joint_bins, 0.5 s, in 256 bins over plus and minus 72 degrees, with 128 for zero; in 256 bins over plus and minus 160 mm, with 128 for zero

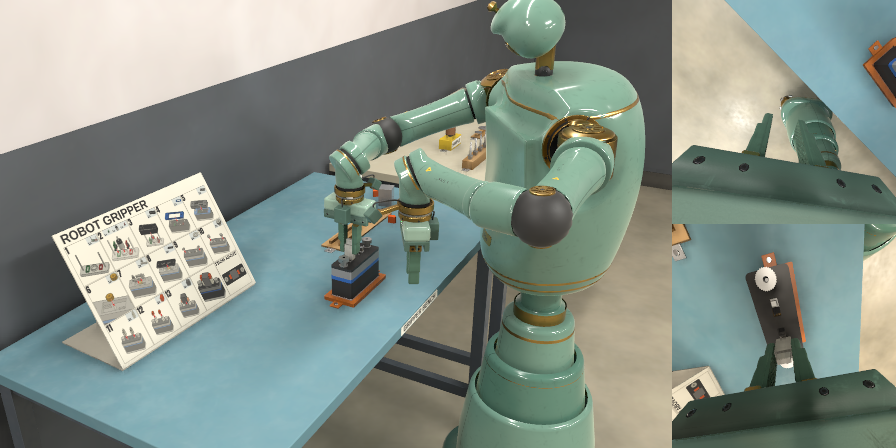R joints 75 10 -76 84 110 -121 58, 470 -10 125, 1 -1 -100, -80 59 -1, 21. L joints 94 60 -92 126 121 -106 -86, 377 244 185, 1 0 -100, -11 -99 0, 32. Torso joints 380. Base. Camera 644 1450 845, -9 -91 -41, -99 10 -2

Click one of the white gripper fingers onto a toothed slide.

127 128 128 127 126 129 127 24 128 128 128 128 128 128 128 75 128 128 128 128
